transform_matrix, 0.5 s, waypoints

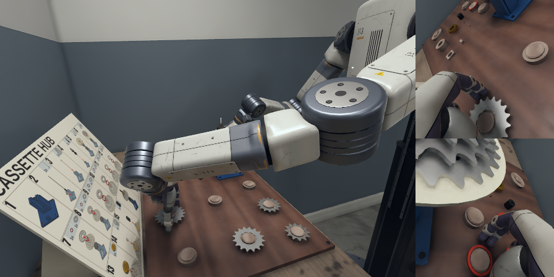R 535 -116 849, 2 0 -100, 100 -8 2, 54, tips 15 12 125, 24 82 126, 7 82 126, -10 41 66, -21 39 60. L 654 256 846, 0 -3 -100, -14 99 -3, 84, tips 15 2 125, 23 -97 126, 7 -98 126, -10 -40 65, -22 -39 59. Base. Camera 488 693 1210, 13 -93 -34, -99 -13 -5
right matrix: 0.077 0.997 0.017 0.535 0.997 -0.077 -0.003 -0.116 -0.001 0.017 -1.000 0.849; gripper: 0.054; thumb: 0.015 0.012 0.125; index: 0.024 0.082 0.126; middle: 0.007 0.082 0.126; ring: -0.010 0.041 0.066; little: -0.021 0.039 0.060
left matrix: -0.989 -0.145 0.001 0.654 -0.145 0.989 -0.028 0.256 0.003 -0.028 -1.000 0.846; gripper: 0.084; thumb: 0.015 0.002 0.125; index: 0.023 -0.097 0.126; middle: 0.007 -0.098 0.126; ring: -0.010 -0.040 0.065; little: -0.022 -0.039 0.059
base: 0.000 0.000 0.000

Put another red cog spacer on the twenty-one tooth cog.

right matrix: 0.077 0.997 0.018 0.535 0.997 -0.077 -0.003 -0.115 -0.001 0.018 -1.000 0.849; thumb: 0.015 0.013 0.125; little: -0.021 0.040 0.059
left matrix: -0.989 -0.145 0.006 0.654 -0.145 0.989 -0.022 0.256 -0.003 -0.022 -1.000 0.846; gripper: 0.086; thumb: 0.015 0.004 0.124; index: 0.023 -0.097 0.125; middle: 0.007 -0.097 0.125; ring: -0.010 -0.041 0.066; little: -0.021 -0.039 0.059
